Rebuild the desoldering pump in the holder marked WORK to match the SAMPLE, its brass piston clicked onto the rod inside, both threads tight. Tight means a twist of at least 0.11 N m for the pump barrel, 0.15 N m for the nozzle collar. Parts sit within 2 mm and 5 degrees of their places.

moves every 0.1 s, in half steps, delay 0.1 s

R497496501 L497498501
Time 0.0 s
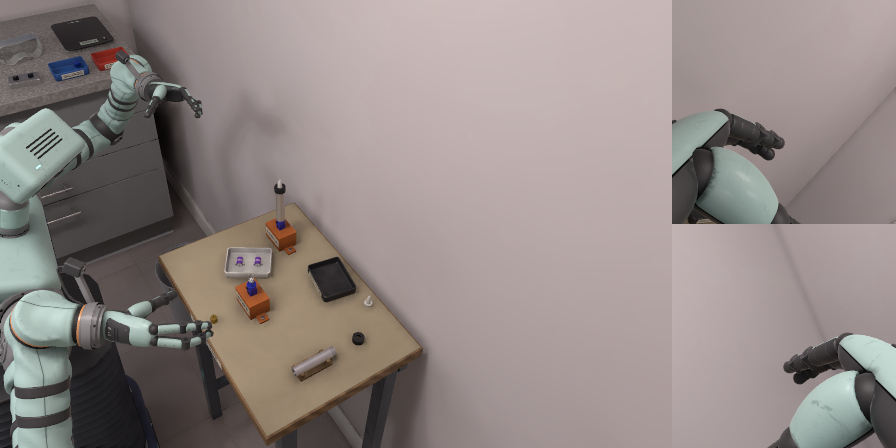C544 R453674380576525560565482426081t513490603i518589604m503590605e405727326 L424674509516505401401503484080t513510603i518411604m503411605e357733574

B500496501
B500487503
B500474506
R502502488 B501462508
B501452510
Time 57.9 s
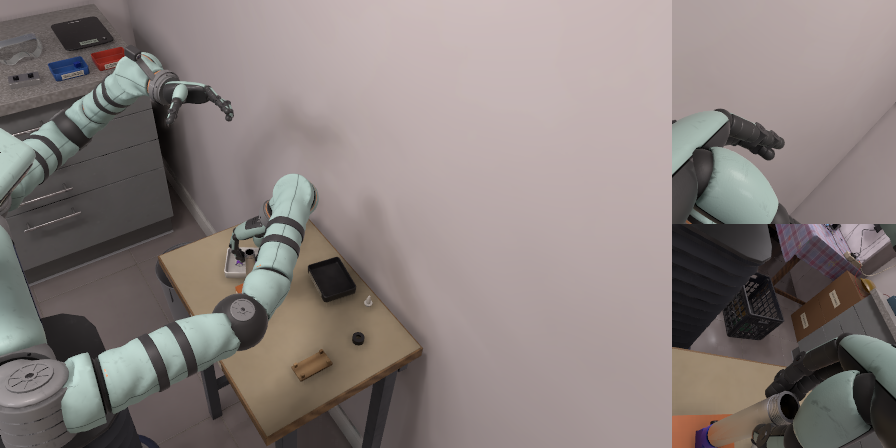C544 R466729458500600500401500514018t512524604i520555605m506554605e469693388 L447647465525504403403503475080t513510603i518411604m503411605e362695519

R500498496500508500500t501508498i499497499m499498499
R497498496500526500500t502513496i499495498m499496498
R497498496500566500500t501512496m500495497
R500498496500596500500t501513496i499492498m500493497
R501498494502606501500
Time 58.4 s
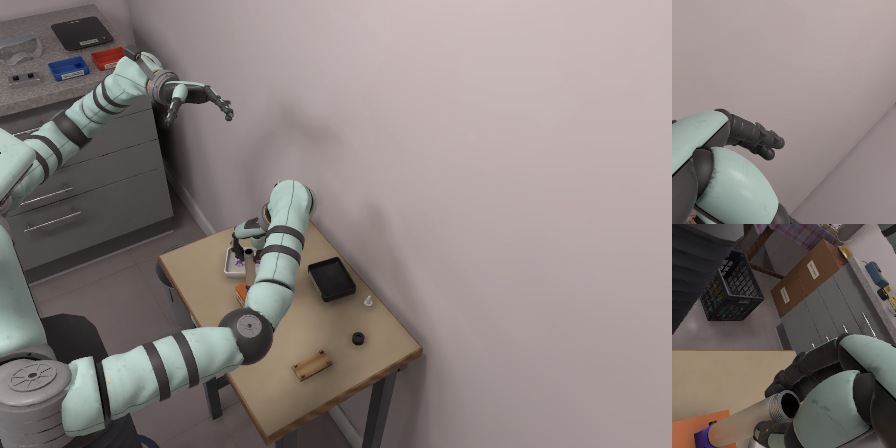C544 R466729458501600499409501541015t512526604i520554605m505553605e473696381 L447647465525504403403503475080t513510603i518411604m503411605e362695519

R498498495502608501500
R497498496503608499500t502512496i499493498
R497498498503608499500
R497498498502608501500e505466487
R498498499502608501500
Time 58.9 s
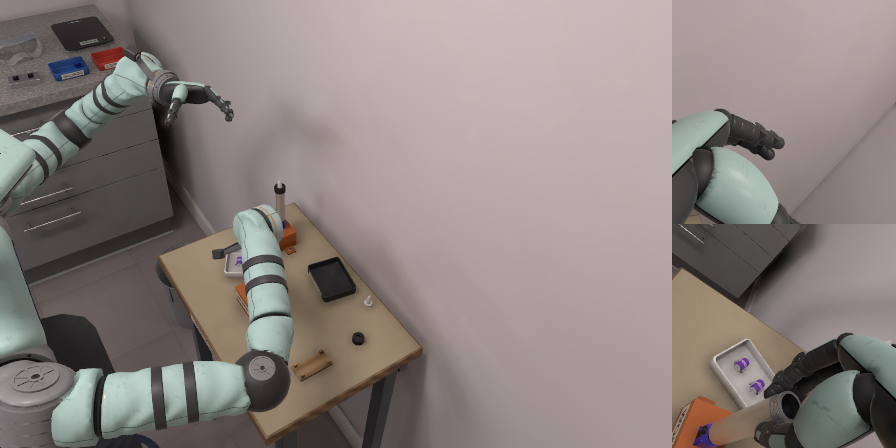C544 R466729457501600499488501599014t512526604i520553605m505553605e480693363 L447646465525504403403503475080t513510603i518411604m503411605e362695519

R498498499501608498500
R498498499501610498500
R498496499501610498500
R498496499499608497500
R498498499497608498500e444424592
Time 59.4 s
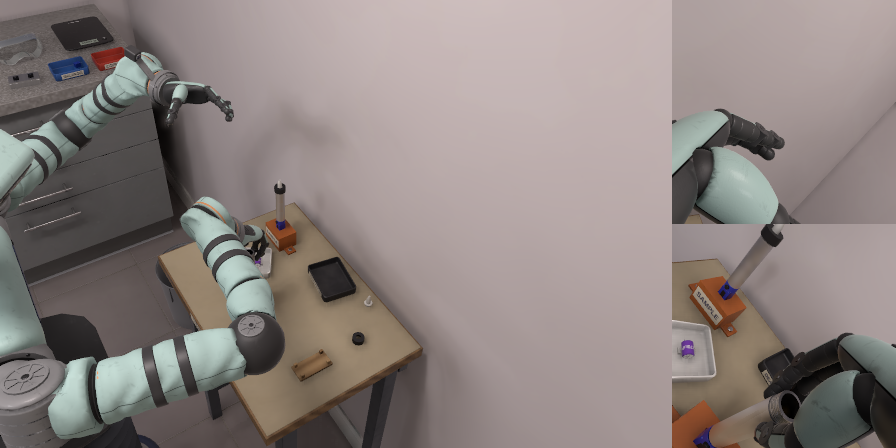C544 R466729457499600501586501551014t512526604i520553605m505553605e474677378 L448646465525504403403503475080t513510603i518411604m503411605e362695519

R498496499497608498500
R499496497497606496500
R499496497499592497500t503513496e414432576
R501494498499552497500
hold
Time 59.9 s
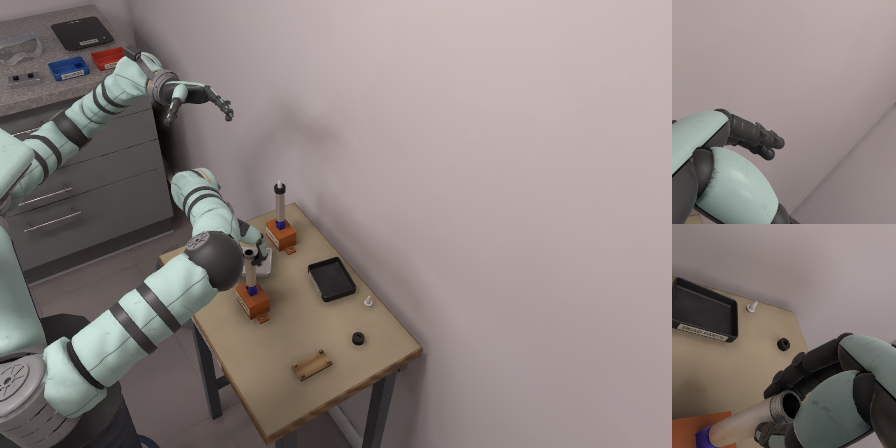C544 R465730458499600500594501467014t512526604i520553605m505553604e458661396 L447646465525504403403503475080t513510603i518411604m503411605e362695519

R500496496500502500500
hold
hold
hold
R499496497500492500500t502508498i499496499m500496499e497496501
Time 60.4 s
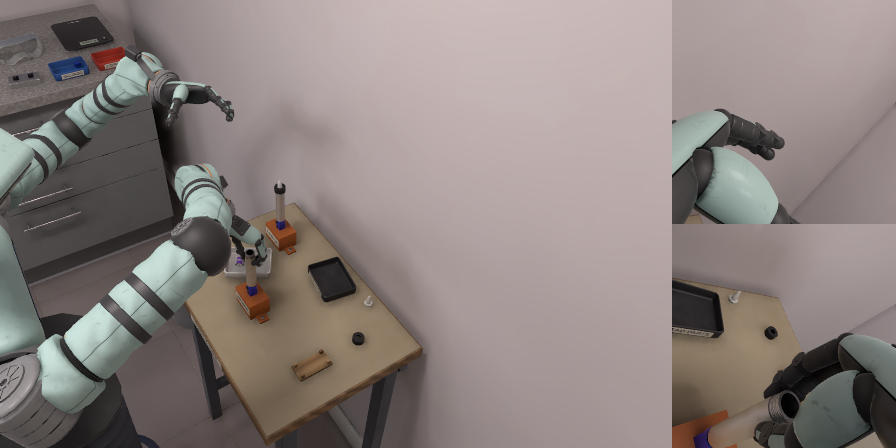C544 R466729458500600500592500460014t512526604i520553605m505553605e456659398 L448646465525504403403503475080t513510603i518411604m503411605e362695518

R499496497500478500500t500502500i500499500m500499500e502488492
R499496497500444500500t500499500i500501500m500501500
R500498496500410500500t499499500i500501500m500502500
R499500493501394503500t499498500i500502500m500502500
R500498496501390503500t499498500i500502500m500503500
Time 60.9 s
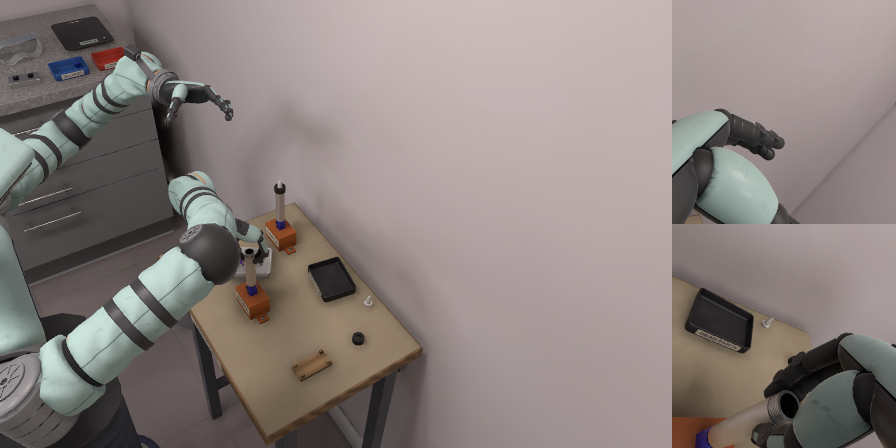C544 R466729458500600499600500501018t513524604i521554605m505554605e462659390 L447646465525504403403503475080t513510603i518411604m503411605e362695519

R500498496502392501500i500502500
R499498497502392501500i500502500
R499498497502392501500t500499500m500501500
R502498497502392501500t501499500m500501500
R502498497501390503500
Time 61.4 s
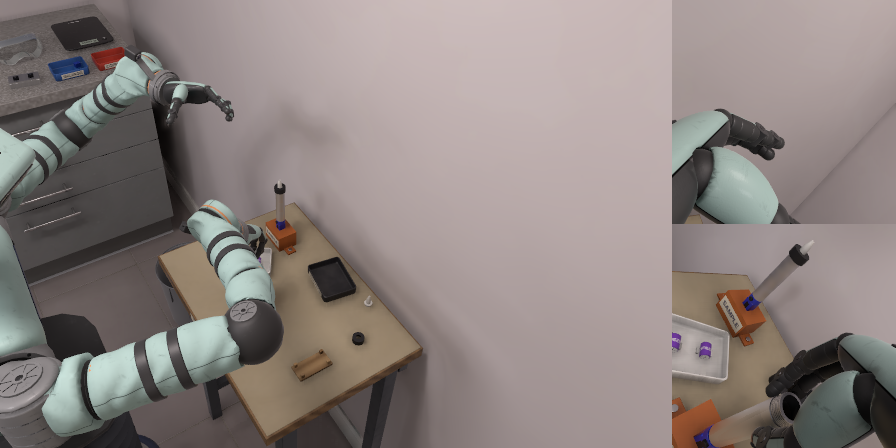C544 R465729457500600499550501587023t512522604i521557605m505557605e478673367 L448646465525504403403503475080t513510603i518411604m503411605e362695519

R501496498501390503500
R503496499503392504500t500499500
R500498500503392504500
R497498501501392503500
R498498499501392503500i499501500
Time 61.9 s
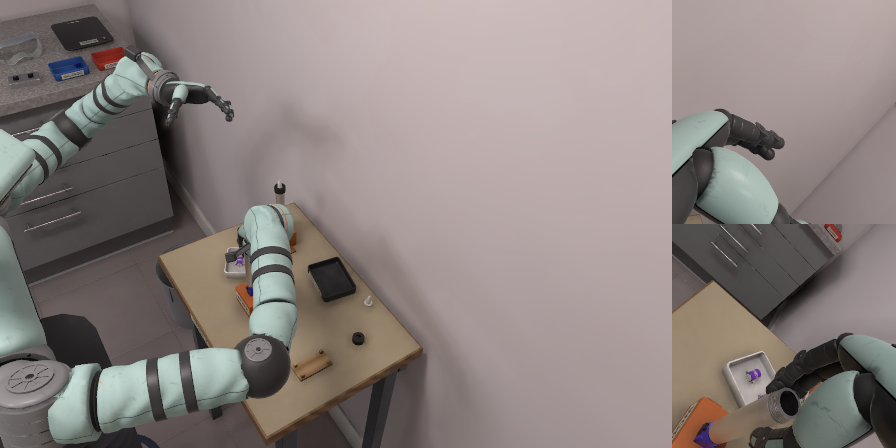C544 R466729457501600499450501586024t513521604i521557605m505558605e479688366 L448646465525505403403503475080t513510603i518411604m503411605e362695519

R496496500501390503500
R496496500500398500500e445512607
R497498498500438500500
R497498498500478500500
hold
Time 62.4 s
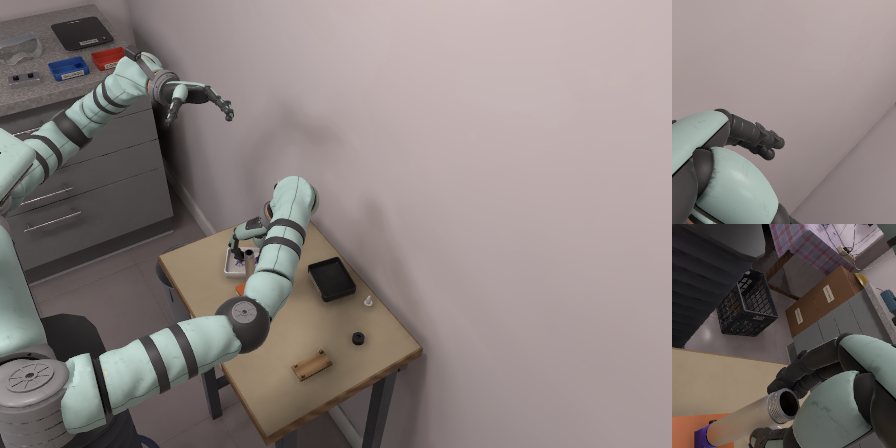C544 R466729458499600501401499516025t513520604i520558606m505558605e470692387 L447647465525504403403503475080t513510603i518411604m503411605e362695519

hold
hold
hold
Rt500505500i500494500m500496500
R497498496500502500500e495512504
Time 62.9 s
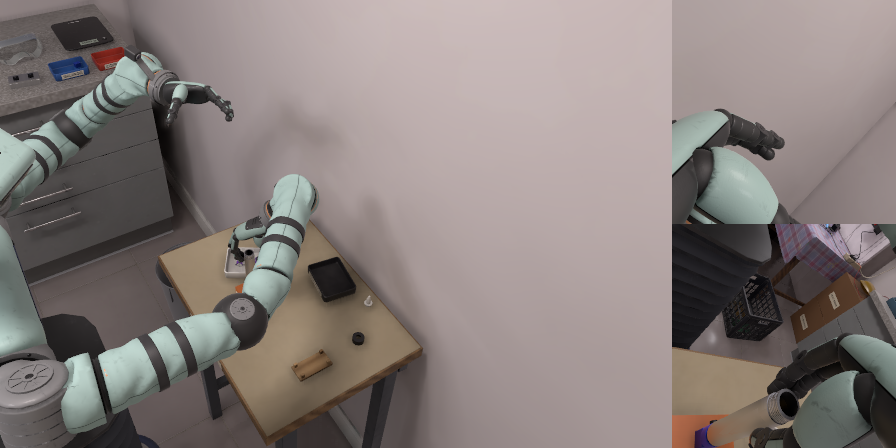C544 R466729458500600500401500513025t513520604i520558606m505558605e469692388 L448646465525504403403503475080t513510603i518411604m503411605e362695519

R498498495500504500500t500505500i500494500m500496500e496516503
R500498496500506500500t500499500i500498499e499510502
R500498496500508500500t501504499i500497499e500508500
R499498497500516500500t501509498i499495499m500498499e506508490
R497498496500552500500t502513496i499494498m500496498
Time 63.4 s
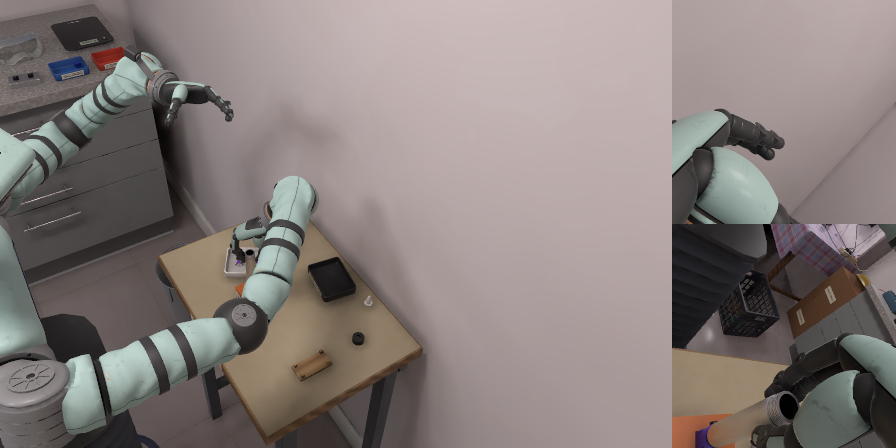C544 R466729458500600500402500520017t512524604i520554605m505553605e470695386 L447646465525504403403503475080t513510603i518411604m503411605e362695519

R498498495500590500500
R499496493500606500500i499493497m500496498
R498496495500608500500
R497498496503608499500i499493498
R497498498503608499500
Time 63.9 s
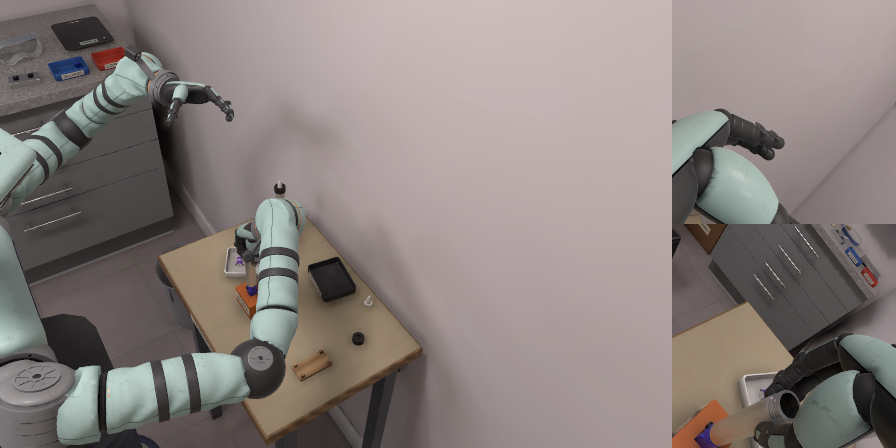C544 R466729457501600498453502588015t512526604i520553605m506553604e479696365 L448646465525504403403503475080t513510603i518411604m503411605e362695519

R497496498502608501500e507468479
R497496498503608499500
R498498499501608498500
R498496499501610498500
R498496499501610498500
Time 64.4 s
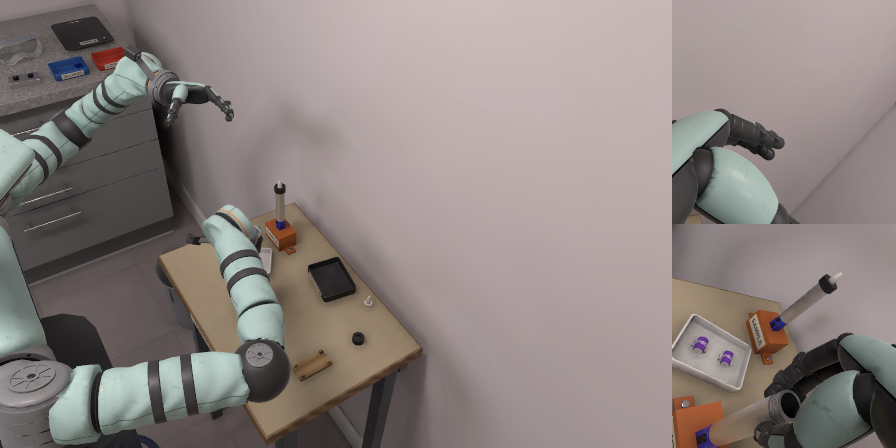C544 R466730457499600499543501590015t512526604i520553605m506553604e480687365 L448646465525504403403503475080t513510603i518411604m503411605e362695519

R497496501501610498500
R498496499499608497500e448428593
R498496499497608496500
R498494499499608497500
R498496499498600499500e411430581 L499496497e504500497
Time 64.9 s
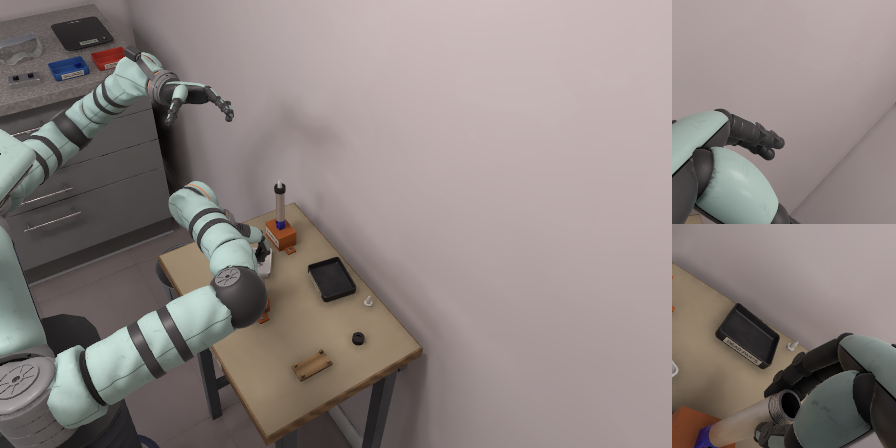C544 R466730457499600500600501508015t512526604i520553605m506553604e469670387 L447647465525504403403503475080t513510603i518411604m503411605e362696519

R499494497498564499500e428442556 Le504502497
R501492498499524497500
Rt503509498m500497500
Rt503507499i499495499m500498500
hold
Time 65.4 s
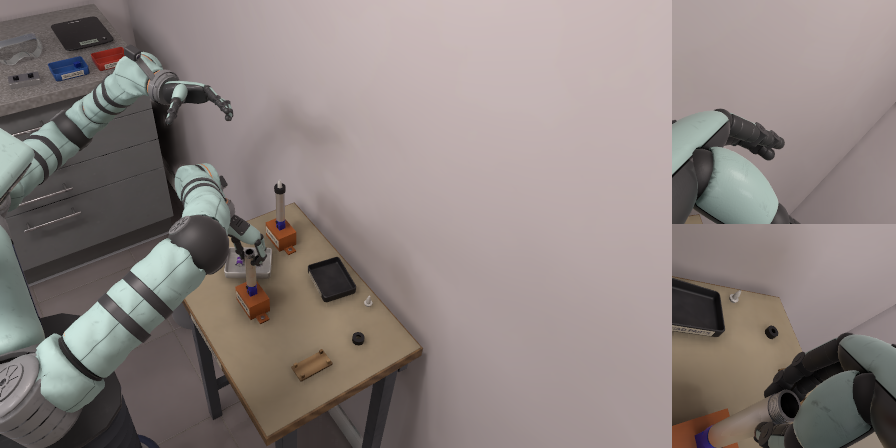C544 R466730458500600500592500460015t512526604i520553605m506553604e456659398 L447646465525504403403503475080t513510603i518411604m503411605e362696518

Rt503508498
R497496496
R498494495
hold
hold
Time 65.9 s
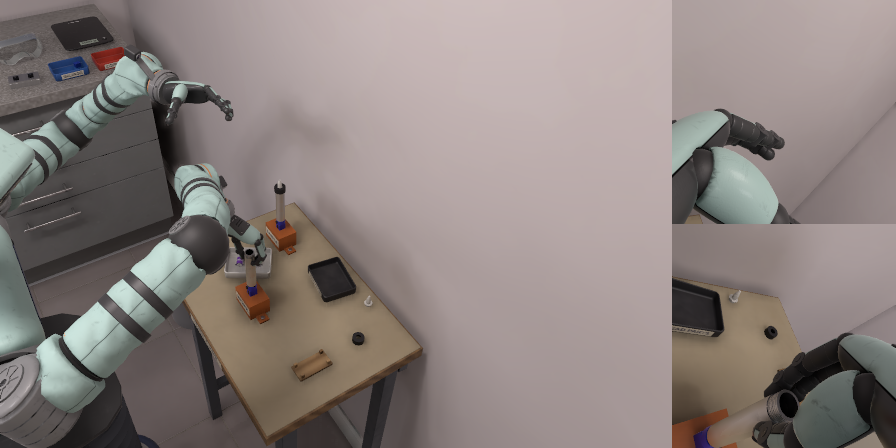C544 R465729458500600499592500460015t513525604i520554606m506553605e455659398 L447646465525504403403503475080t513510603i518411604m503411605e362696519

R499496497
hold
R499496497500496500500t501504499i499497499m500499499
R499496497502490501500t500501500i500499500m500499500e502496497
R499496497502468501500t500499500i500501500m500501500e511490483
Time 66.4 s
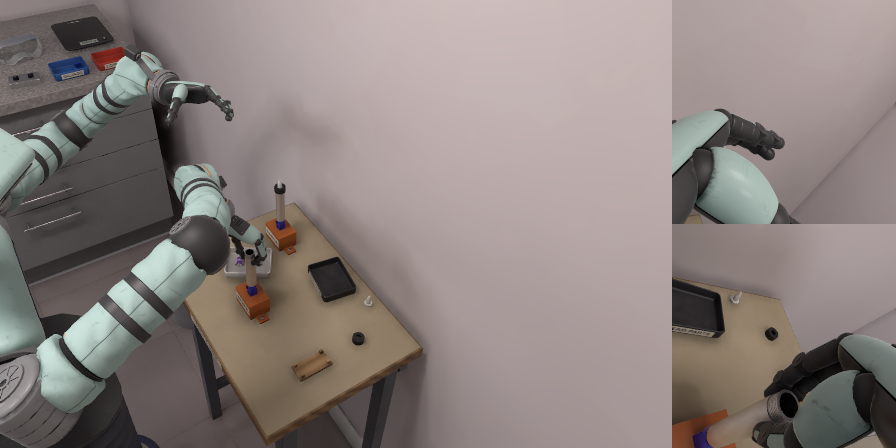C544 R466729458500600500593500464016t513525604i520554606m506553605e456658397 L447646465525504403403503475080t513510603i518411604m503411605e362696518

R500496496500428500500t500499500i500502500m500502500
R498498495500402500500t500498500i500502500m500503500
R498498495502392501500t500498500i500503500m500503500e579552416
R500498496502392501500t500498500
R502498497502392501500m500502500
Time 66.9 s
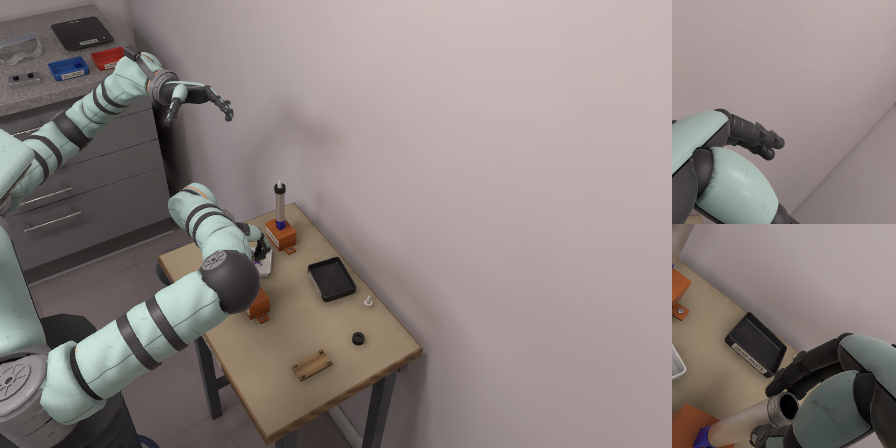C544 R465729457500600499587500549023t513522604i520557606m506557605e472666378 L448647465525504403403503475080t513510603i518411604m503411605e362696519

R500498496501392503500t500499500
R500500496501392503500
R500498496502390501500t500499500
R501498498502392501500
R503498499501392503500
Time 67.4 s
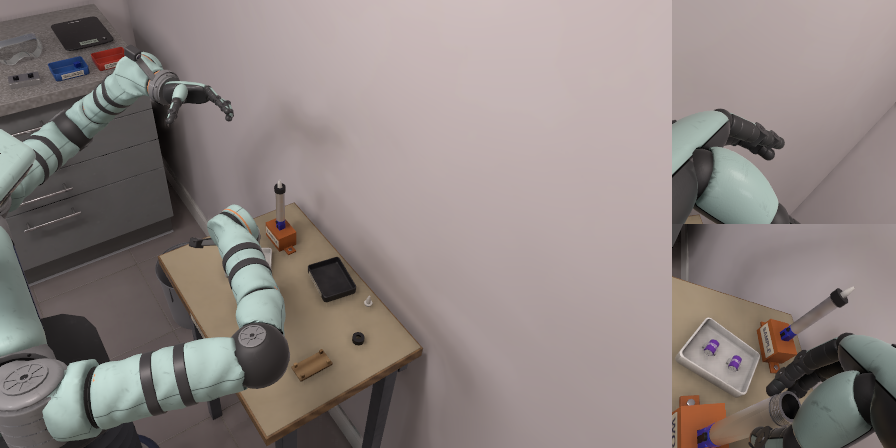C544 R466729457501600498512501599024t513521604i520558606m506558605e480678363 L448646465525504403403503475080t513510603i518411604m503411605e362696519

R500498500501392503500
R500498500503392504500
R498498499501392503500
R497496498501392503500
R496496500499390502500
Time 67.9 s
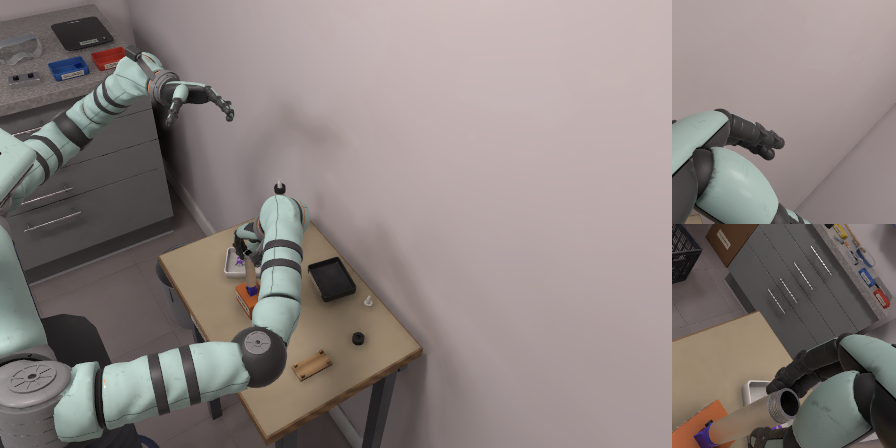C544 R466729457500600500415500552025t513521604i520558606m506558605e476691376 L448646465525504403403503475080t513510603i518411604m503411605e362696519

R496496500499412502500e448508597
R496496500500456500500
hold
R498498495498498499500
hold
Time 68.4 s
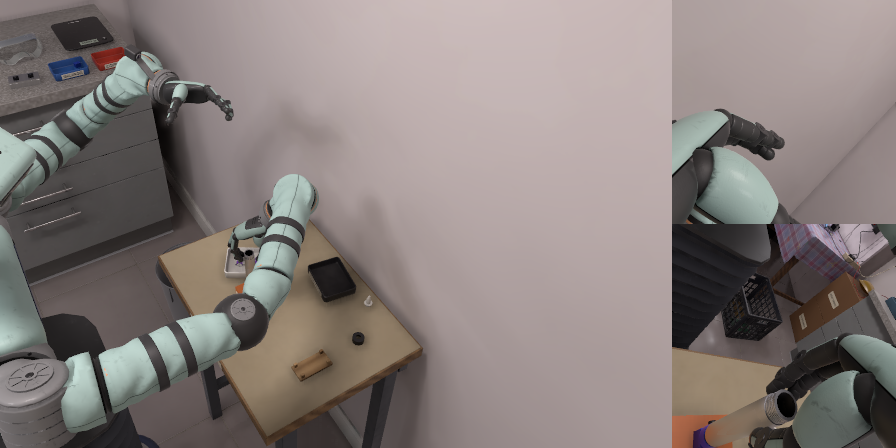C544 R466729458500600501401500514025t513521604i520558606m506558605e470692388 L447646465525504403403503475080t513510603i518411604m503411605e362696519

hold
hold
hold
hold
R498498495
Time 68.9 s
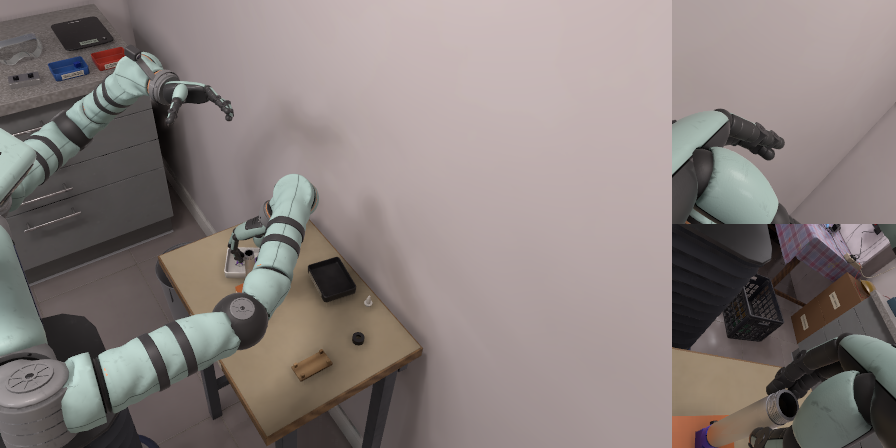C544 R466729458500600500401500513025t513521604i520558606m506558605e470692388 L447646465525504403403503475080t513510603i518411604m503411605e362696519

hold
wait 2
Rt500505500i500493499m500495500
R499498497500502500500e495510504
R497498496500504500500t500505500i500494500m500495500e495516504
R497496496500506500500t500501500i499500500m499500500e497512501
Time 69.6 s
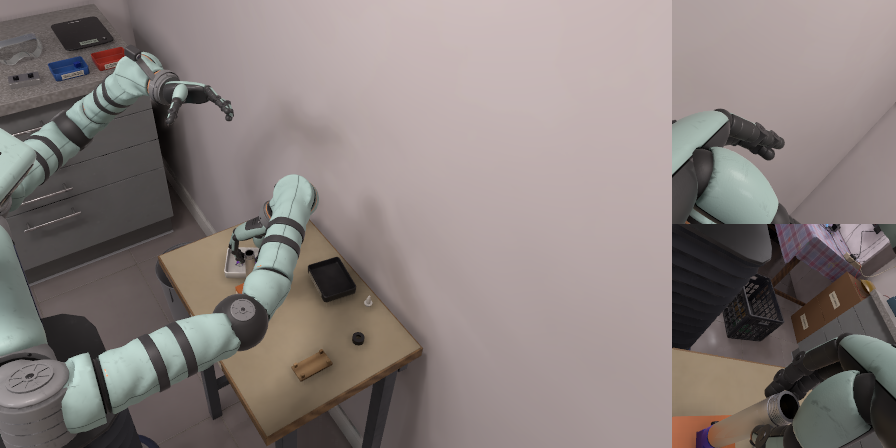C544 R466729457500600500401500514018t513523605i521554605m506555605e470693388 L447646465525504403403503475080t513510603i518411604m503411605e362696519

R500498496500508500500t500506498i499498499m500499499
R500498496500516500500t501511497i499495498m500496498
R499498497501552498500t501513496i499494498m500494498
R497498496501590498500i499494498
R499496493502606501500i499493498m499494498
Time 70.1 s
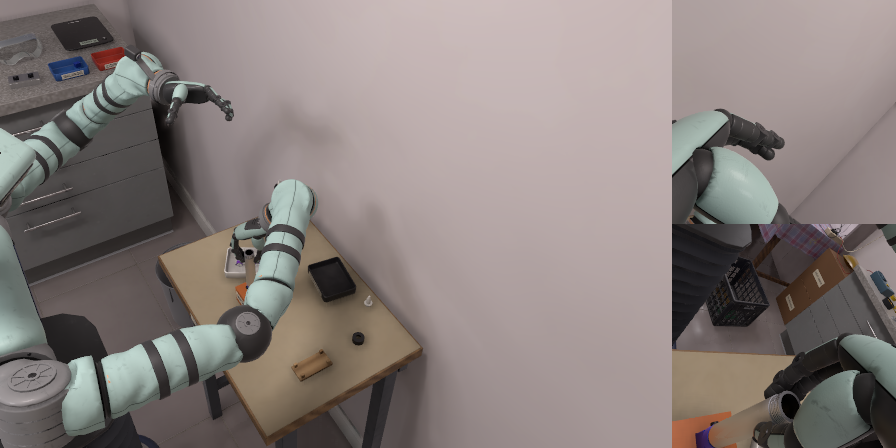C544 R466730458501600499407501535015t512526604i520553605m506554605e472696382 L447647465525504403403503475080t513510603i518411604m503411605e362696519

R498496495502608501500t503512497
R497498496502608501500
R498498499503608499500
R498498499501608498500
R497498496502608501500e502464505
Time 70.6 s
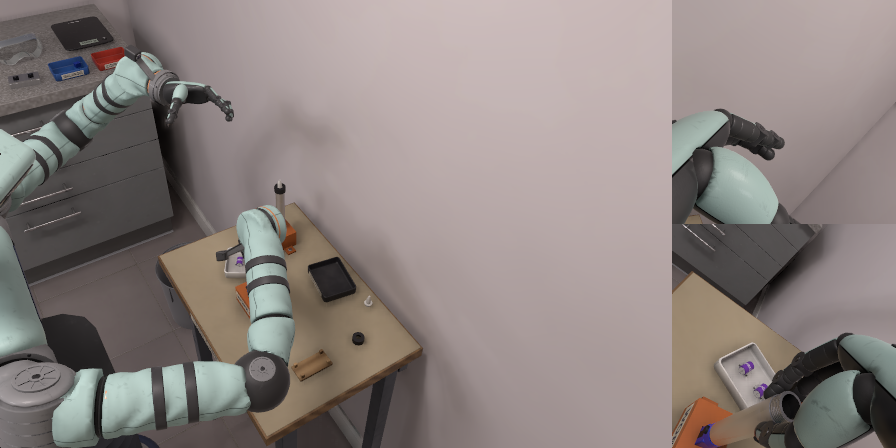C544 R466730457501600499482501598014t512526604i521553605m505553605e480694363 L448646465525504403403503475080t513510603i518411604m503411605e362696519

R497498498502608501500
R498496499501608498500
R498496499499610497500
R498498499499610497500
R498496499499608497500e450426586
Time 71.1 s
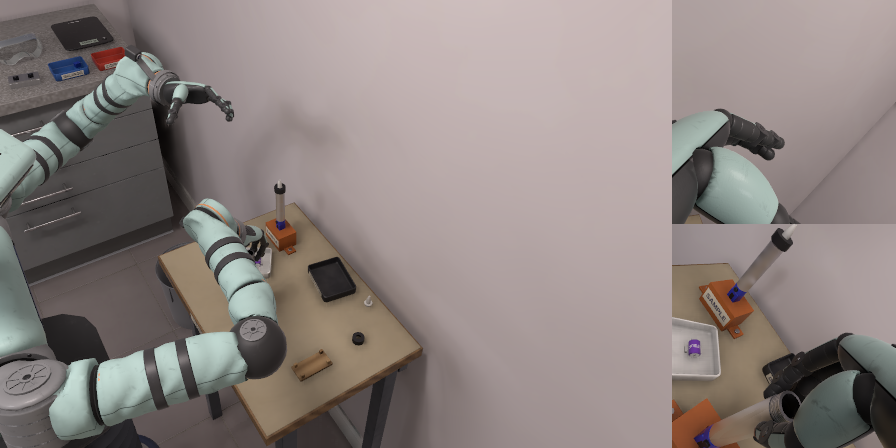C544 R466730457499600500583501556014t512526604i521553605m505553605e475678377 L448646465525504403403503475080t513510603i518411604m503411605e362696519

R498496499499608497500
R499496497497608496500
R497498496497600498500e411430581
R499496497498564499500e428442556 Le503500499
R501492498
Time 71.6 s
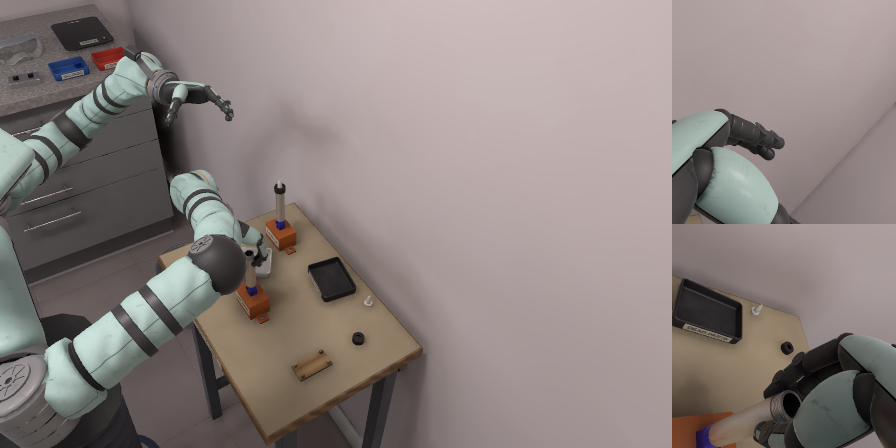C544 R465730457499600500595501470014t512526604i521553605m505553605e459662395 L448646465525504403403503475080t513510603i518411604m503411605e362696518

hold
R502496497500500500500
hold
hold
R497496496501492498500t502509497i498494498m500496498
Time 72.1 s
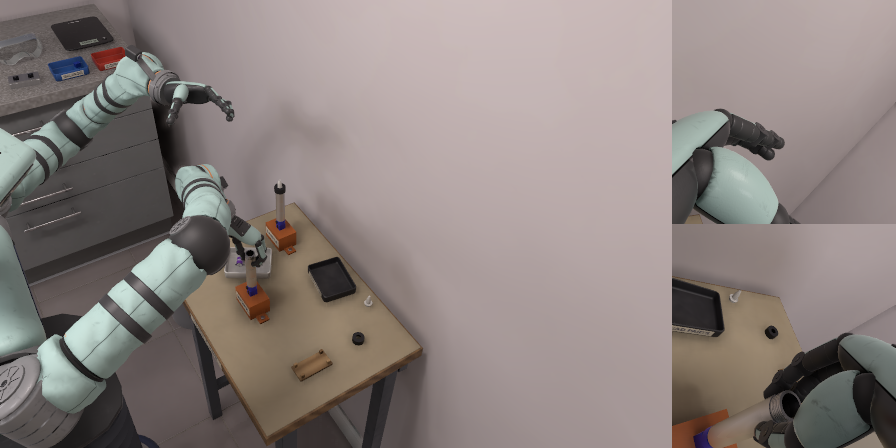C544 R466730457500600500592500460014t512526604i521553605m505553605e455659398 L448646465525504403403503475080t513510603i518411604m503411605e362696519

R499496497501480498500t501504499i499498499m500498499e506492490
R500496496500450500500t500499500i500501500m500501500e523492471
R498496495499418502500
R498498495499406502500t499498500i500501500m500502500
R502498497502404501500t499498500i500502500m500503500
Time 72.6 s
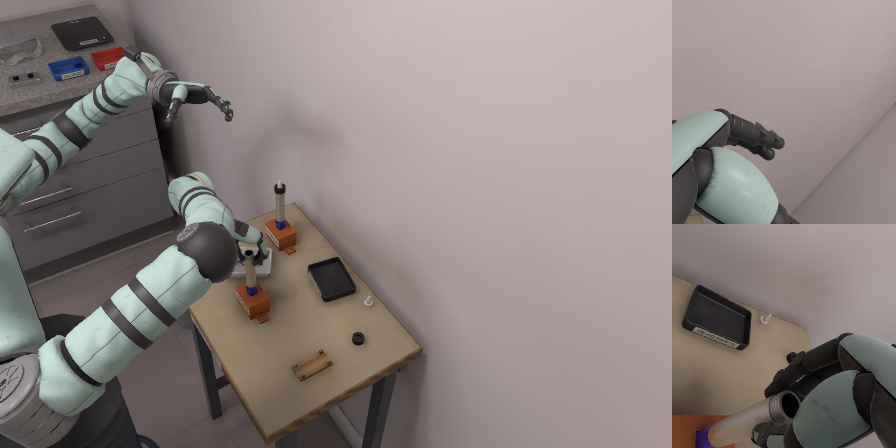C544 R465730457500600499600500497018t513524604i521555605m505554605e461658391 L447647465525504403403503475080t513510603i518411604m503411605e362696519

R500498496502404501500t499497500i500503500m500503500e566560418
R497498496502404501500t500498500m500502500
R499498497501404503500
R502498497501404503500
R502498497502404501500m501501500
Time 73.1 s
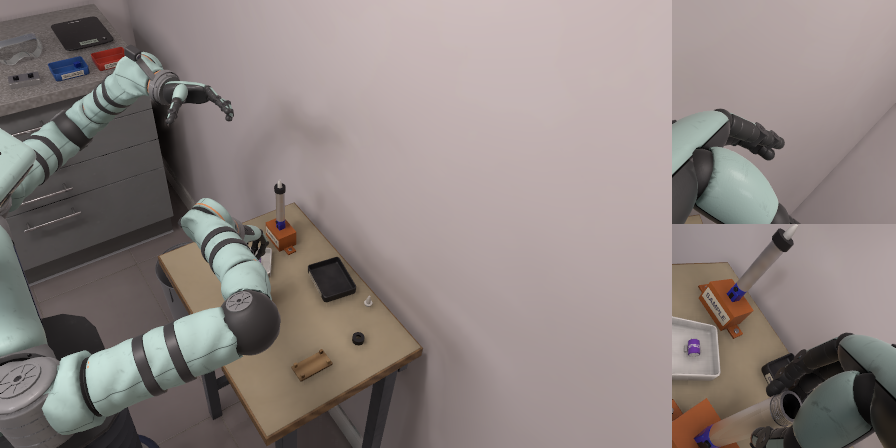C544 R465730457500600499562501578023t512521604i521558605m505557605e477672370 L448646465525504403403503475080t513510603i518411604m503411605e362696519

R502498497502404501500
R501498498501404503500
R500498500501404503500
R498498499501402503500
R498496499501404503500
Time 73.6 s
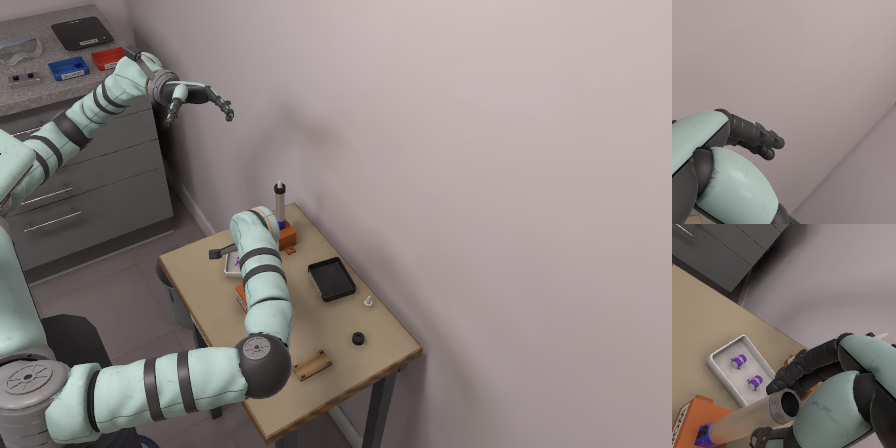C544 R466730457501600499474501597024t512521604i521558605m506558605e480684363 L448646465525504403403503475080t513510603i518411604m503411605e362696519

R498496499501404503500
R498498499499402502500
R497498501499404502500
R496494500500410500500e449508595
R497496498500444500500
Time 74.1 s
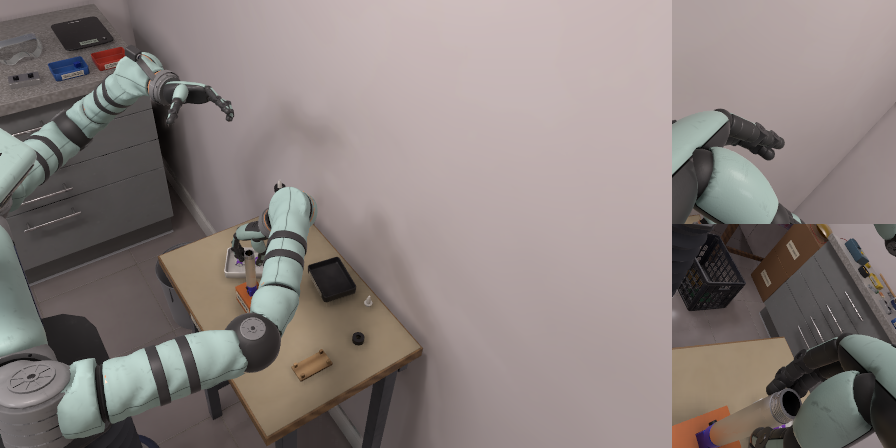C544 R466729457499600500404499529024t512521604i521558605m506558605e471692385 L448646465525504403403503475080t513510603i518411604m503411605e362696519

R497498496498482499500
hold
R498498495
hold
hold
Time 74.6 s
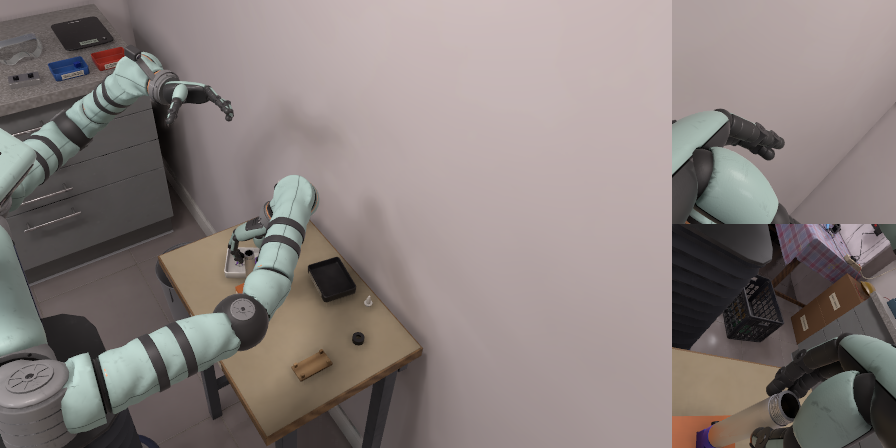C544 R466730457500600500401500513024t512521604i521558605m506558605e470692388 L448646465525504403403503475080t513510603i518411604m503411605e362696519

Rt501505500i499495500m500496500
R497496496500502500500e494510506
R497496496500504500500i500495500m500496500e495514504
R500498496501504498500t500499500i501500500m500496500e497512501
R500498496500506500500t500503499i500498499m500499500
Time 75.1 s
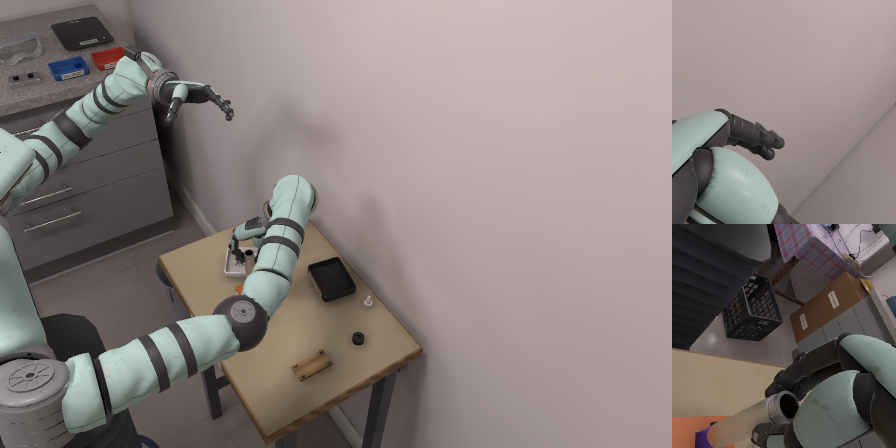C544 R466729458500600500401500515018t513524605i520554606m506555605e469694388 L447646465525504403403503475080t513510603i518411604m503411605e362695519

R499498497500516500500t501509498i499496499m500498499
R497498496500548500500t501511497i499495499
R498498495500580500500m500497499
R501498494500594500500t502509497i499495498m499496498
R500498496503596499500t502510497i499494498m499495498
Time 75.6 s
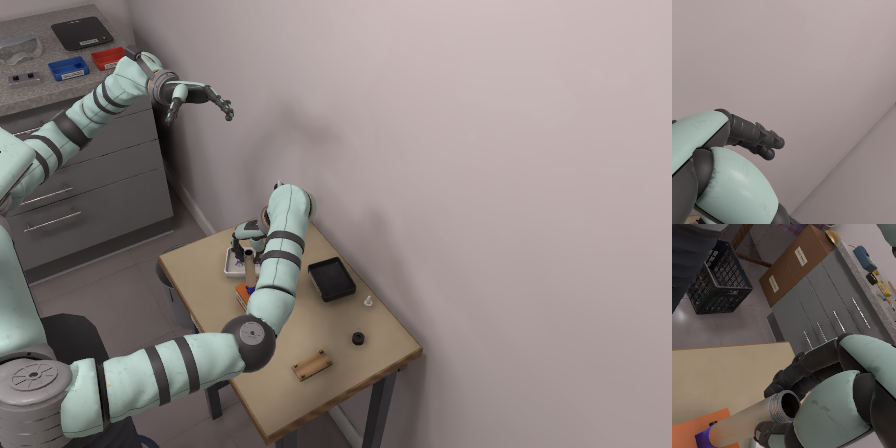C544 R466730457501600499418501557015t512526604i520554605m506554605e476698374 L448646465525504403403503475080t513510603i518411604m503411605e362696519

R497498496503596499500t503511497i499493498m500494498
R497498496502598501500m500495498
R497498498502598501500
R497498498500596500500i498494498
R499496497500596500500
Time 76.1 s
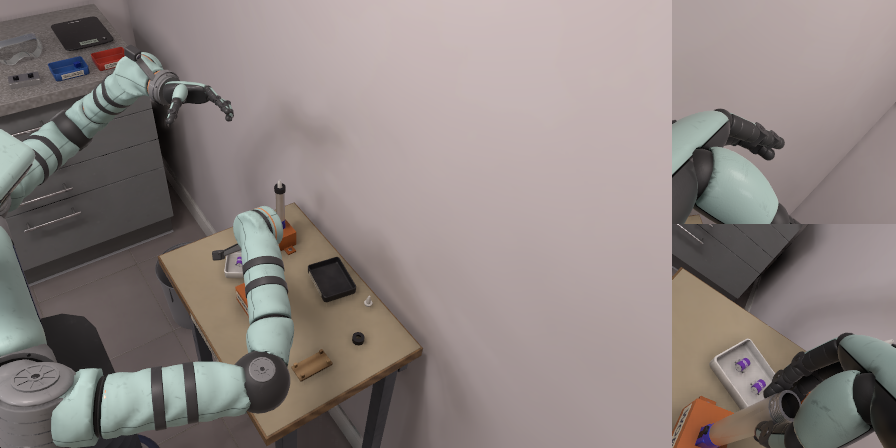C544 R466730457500600499497501600014t512526604i521553605m505553604e480691362 L448646465525504403403503475080t513510603i518411604m503411605e362696519

R498496499501596498500
R498498499501596498500e488468546
R498498499501596498500
R498496499499596497500
R498496499499596497500e460438581
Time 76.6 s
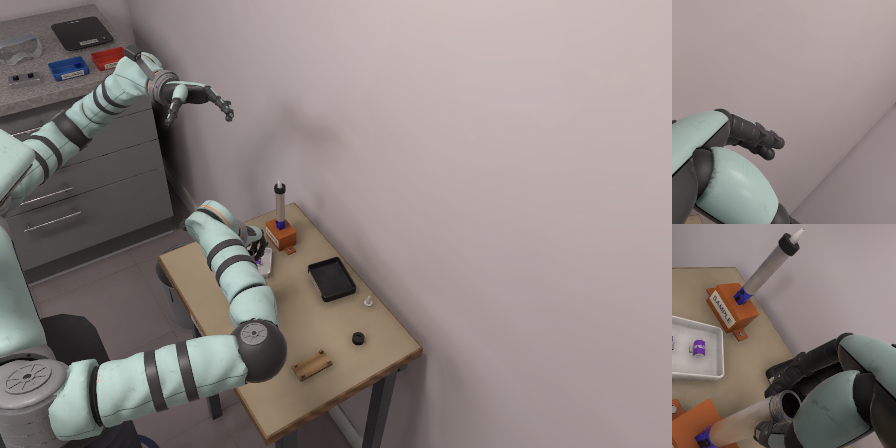C544 R466730457499600500572501570015t512526604i520553605m505553604e478683371 L448646465525504403403503475080t513510603i518411604m503411605e362696519

R498496499499598497500
R499496497498598499500
R499496497498596499500e431446578
R497496496497590498500e413430578
R499494497498556499500e431444551
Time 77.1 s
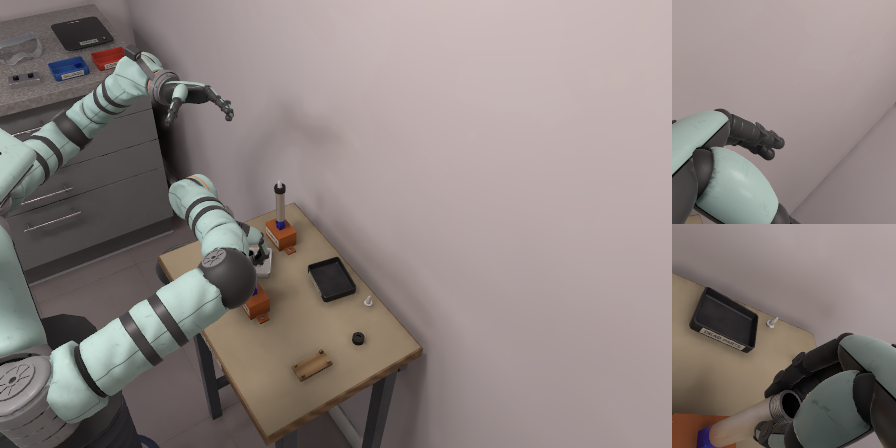C544 R465730457499600500597501476015t512526604i520553605m505553604e459662396 L448646465525504403403503475080t513510603i518411604m503411605e362696519

R501494498501520498500
hold
hold
hold
hold
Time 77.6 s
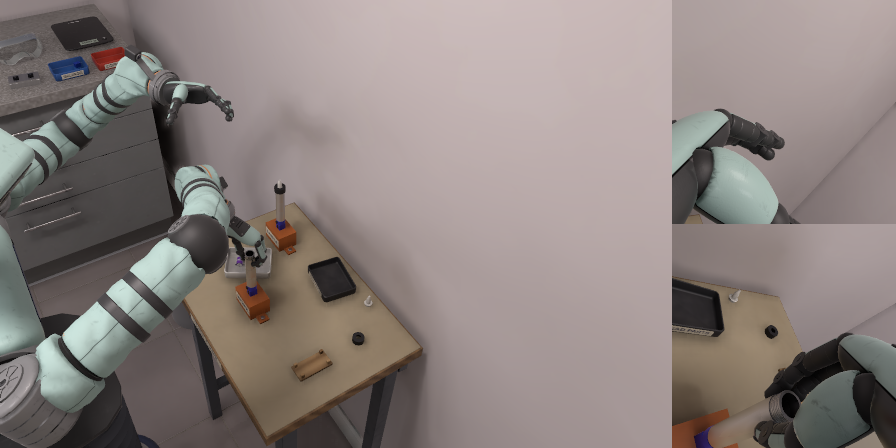C544 R466730457500600500592500460015t512526604i520553605m505553604e455659398 L448647465525504403403503475080t513510603i518411604m503411605e362695518

R498494499
hold
hold
hold
R500496496500492500500t501506498i500497499m500498499
